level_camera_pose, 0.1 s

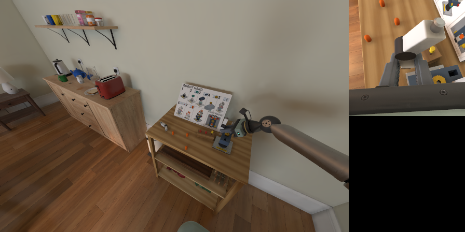R 291 495 489, -58 65 50, 64 -2 77, 20. Base. Camera 1486, 0 63 78, 100 0 0
R573624372442565550564498577020 B500500500

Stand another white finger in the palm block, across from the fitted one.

R580628370442563552553481583000
